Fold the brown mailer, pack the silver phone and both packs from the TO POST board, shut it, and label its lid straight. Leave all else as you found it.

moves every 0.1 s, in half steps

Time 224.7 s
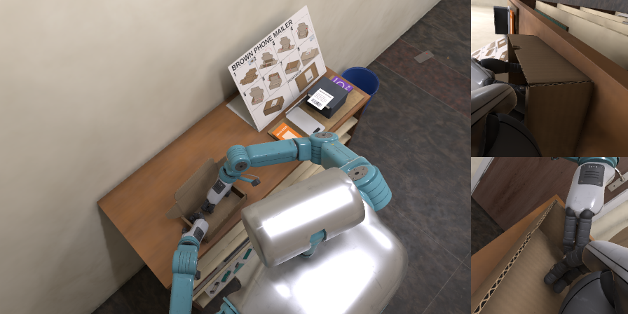C561 R463799369492600506427499432065t514506624i522586625m504586625e552757398 L439796348449573545434500425027t515474624i521432625m504432625e442772240

L500484500495500496500t500505500i500494500m500495500
L503468499492500489500t500506500i500493500m500494500
L503460499489500486500
L503460499487500485500t500502500i500499500m500499500e477496529
L503462499484500482500t500503500i500498500m500497500e477494535
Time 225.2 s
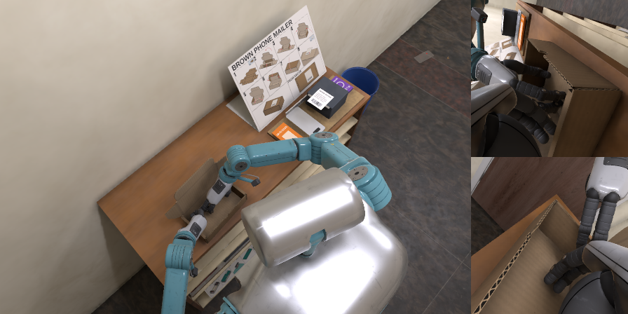C561 R463799369492600506427499432065t514506624i522586625m504586625e552757398 L440788347456581538434500425039t515480624i521426625m504426625e437771244

L506464496482500478500e474490541
L507464494478500476500e472486544
R505528504 L507466490477500474500t500499500i500501500m500501500
R505520503497496501500 L497474470481502469500m500502500
R506510501497490501500 L483484448486504465500
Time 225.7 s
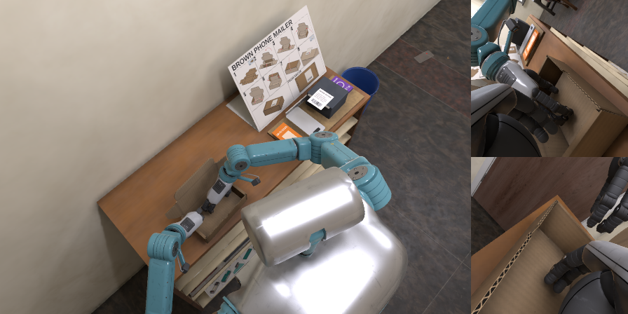C561 R464799369492600506428499430064t515507624i521587625m504586625e552757398 L442780341478595523434503425041t515481624i521425625m504425625e430767252

R505500498497488501500 L478490434488504464500
R504486495497488501500 L477490432488502464500
R504462497497490501500t500499500 L479490432488502464500
R501440498t500499500 L473492434489502466500e501484452
R500426500 L453508440497502474500
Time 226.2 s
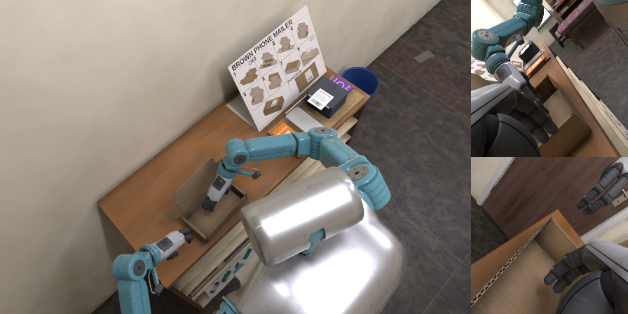C561 R464790368492600504434498425063t515508624i521586625m504586625e551754400 L436777323510598514435517426040t515481624i521426625m504426625e427762238

R498424495t500497500i500503500m500503500 L430526447505502485500
R495446460497504496500t500492500i500508500m500508500 L416538449510500489500
R488472422494508490500t500492500i500508500 L411540449509500491500
R485488405494512488500m500505500 L411540449509500491500
R487490410494512488500 L412538452511500492500
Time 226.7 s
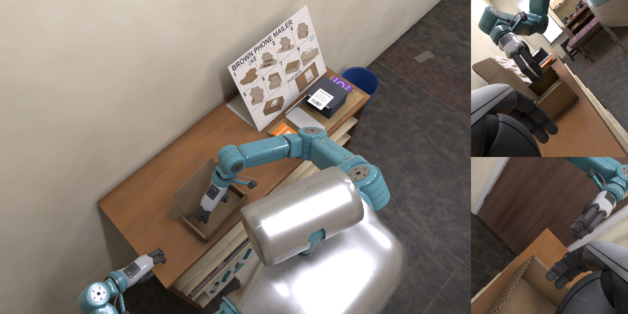C561 R462780353498600501429500429080t515500624i521594625m504594625e542752399 L414786310521595523437531429040t515481624i521426625m504426625e429759229

R492494443 L412538452511500492500
L418534454510500494500
L449524472
L483510490500500500500
hold
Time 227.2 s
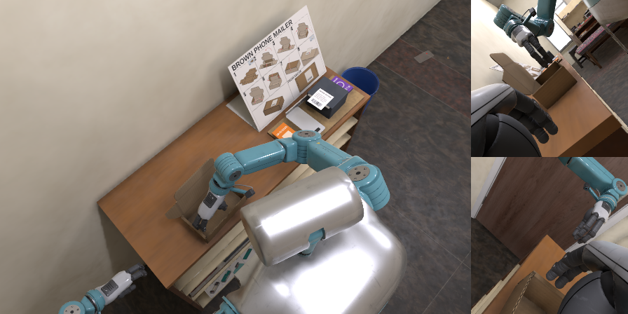C561 R462779348500600500428500431080t515499624i521594625m504594625e538752397 L401792302525592529439538431040t515481624i521426625m504426625e426757231

hold
R500500500
hold
hold
L501500498
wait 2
